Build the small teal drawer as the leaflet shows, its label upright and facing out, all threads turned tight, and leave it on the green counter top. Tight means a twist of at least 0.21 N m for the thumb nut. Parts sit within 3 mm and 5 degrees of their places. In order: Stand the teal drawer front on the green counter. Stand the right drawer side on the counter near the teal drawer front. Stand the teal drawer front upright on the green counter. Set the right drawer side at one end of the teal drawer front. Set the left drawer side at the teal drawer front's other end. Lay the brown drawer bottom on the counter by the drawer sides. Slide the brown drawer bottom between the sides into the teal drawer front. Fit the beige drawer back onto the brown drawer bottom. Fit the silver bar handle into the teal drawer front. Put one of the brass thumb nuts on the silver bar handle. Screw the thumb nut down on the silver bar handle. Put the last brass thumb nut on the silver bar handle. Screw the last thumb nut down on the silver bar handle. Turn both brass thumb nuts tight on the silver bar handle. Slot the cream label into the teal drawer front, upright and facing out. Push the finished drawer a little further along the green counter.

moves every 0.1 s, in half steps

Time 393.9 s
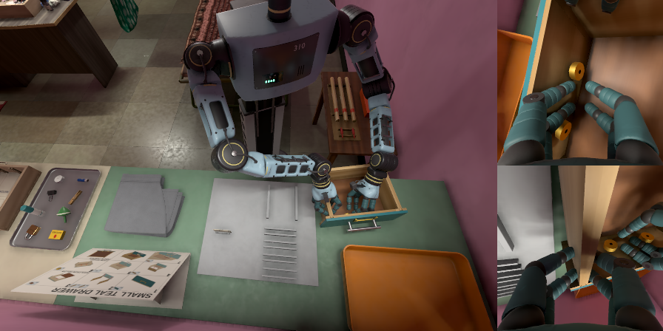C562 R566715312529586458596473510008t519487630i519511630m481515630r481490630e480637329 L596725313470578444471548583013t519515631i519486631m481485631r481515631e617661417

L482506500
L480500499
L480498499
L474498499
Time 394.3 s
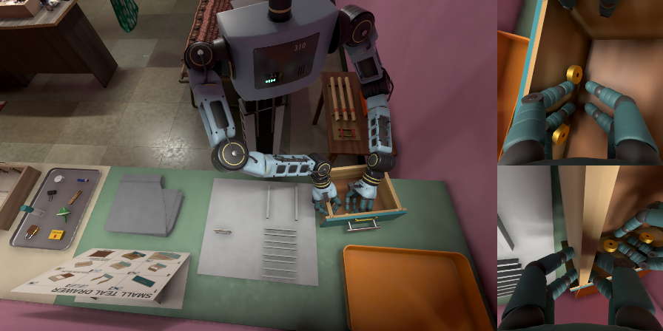C562 R566715312529586458596473510008t519487630i519511630m481514630r481490630e480637329 L595726313471578444471549583014t519515631i519484631m481485631r481515631e616662417

L470496498
Li500501501
Li500502501
L478500498i500503501
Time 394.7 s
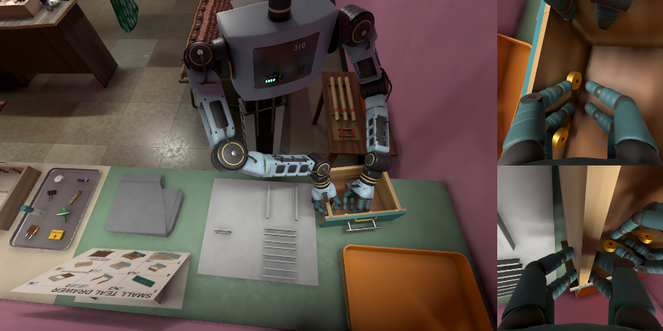C562 R566715312529586458596473509008t519487630i519511630m481514630r481490630e480637329 L592725313471577444471549582017t519515631i519481632m481485631r481515631e615662417

Li500505500
Li500506500
Li500507499
hold
Li500508498
hold
Li500509498
L490506499
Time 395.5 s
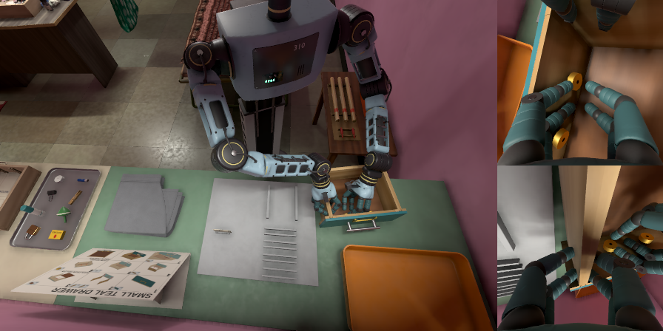C562 R566715312528586458596473509008t519487630i519511630m481514630r481490630e480637329 L591724313471577443471549582016t519515631i519483632m481485631r481515631e615662417

L487506500i500509498
Li500510498
hold
Li500510498
L489508501
Li500511498
hold
Li500511497
Li500512497
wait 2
L486508501i500512497
L483508501
Li500513497
